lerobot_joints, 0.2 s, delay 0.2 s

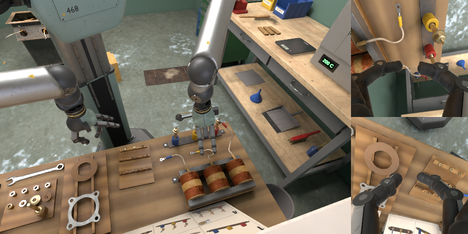R joints 77 47 -113 138 -74 -29 90, 282 -201 156, 0 0 -100, 3 100 0, 22, tips 0 -20 145, 23 102 129, 0 19 146, -23 102 129. L joints 89 16 -116 84 -74 -7 118, 551 144 160, 7 22 -97, -75 65 9, 21, tips 0 21 129, 23 -103 129, 0 -18 131, -23 -101 131. Torso joints 894. Base. Camera 778 -255 762, -45 46 -77, 69 72 3
{"right_j1.pos": 77.2, "right_j2.pos": 47.3, "right_j3.pos": -112.5, "right_j4.pos": 137.9, "right_j5.pos": -74.2, "right_j6.pos": -29.4, "right_j7.pos": 89.9, "right_grip.pos": 17, "right_thumb_x.pos": 0.0, "right_thumb_y.pos": -20.4, "right_thumb_z.pos": 145.3, "right_index_x.pos": 23.0, "right_index_y.pos": 102.5, "right_index_z.pos": 128.9, "right_middle_x.pos": 0.0, "right_middle_y.pos": 19.2, "right_middle_z.pos": 146.1, "right_ring_x.pos": -23.0, "right_ring_y.pos": 102.4, "right_ring_z.pos": 129.3, "left_j1.pos": 88.8, "left_j2.pos": 15.9, "left_j3.pos": -115.8, "left_j4.pos": 84.3, "left_j5.pos": -74.0, "left_j6.pos": -7.1, "left_j7.pos": 118.0, "left_grip.pos": 16, "left_thumb_x.pos": 0.0, "left_thumb_y.pos": 20.9, "left_thumb_z.pos": 129.0, "left_index_x.pos": 23.0, "left_index_y.pos": -102.6, "left_index_z.pos": 129.3, "left_middle_x.pos": 0.0, "left_middle_y.pos": -17.6, "left_middle_z.pos": 130.6, "left_ring_x.pos": -23.0, "left_ring_y.pos": -100.6, "left_ring_z.pos": 131.0, "t1.pos": 894.4, "forward.pos": 0.0, "left.pos": 0.0, "turn_left.pos": 0.0}

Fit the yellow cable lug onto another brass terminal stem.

{"right_j1.pos": 77.3, "right_j2.pos": 47.2, "right_j3.pos": -112.5, "right_j4.pos": 137.9, "right_j5.pos": -74.3, "right_j6.pos": -29.4, "right_j7.pos": 90.0, "right_grip.pos": 17, "right_thumb_x.pos": 0.0, "right_thumb_y.pos": -20.4, "right_thumb_z.pos": 145.3, "right_index_x.pos": 23.0, "right_index_y.pos": 102.5, "right_index_z.pos": 128.9, "right_middle_x.pos": 0.0, "right_middle_y.pos": 19.1, "right_middle_z.pos": 146.2, "right_ring_x.pos": -23.0, "right_ring_y.pos": 102.6, "right_ring_z.pos": 128.8, "left_j1.pos": 89.3, "left_j2.pos": 4.7, "left_j3.pos": -121.2, "left_j4.pos": 76.9, "left_j5.pos": -75.1, "left_j6.pos": -1.3, "left_j7.pos": 139.4, "left_grip.pos": 13, "left_thumb_x.pos": 0.0, "left_thumb_y.pos": 19.8, "left_thumb_z.pos": 128.2, "left_index_x.pos": 23.0, "left_index_y.pos": -102.4, "left_index_z.pos": 129.4, "left_middle_x.pos": 0.0, "left_middle_y.pos": -14.8, "left_middle_z.pos": 129.6, "left_ring_x.pos": -23.0, "left_ring_y.pos": -102.4, "left_ring_z.pos": 129.7, "t1.pos": 894.4, "forward.pos": 0.1, "left.pos": -0.1, "turn_left.pos": 0.0}
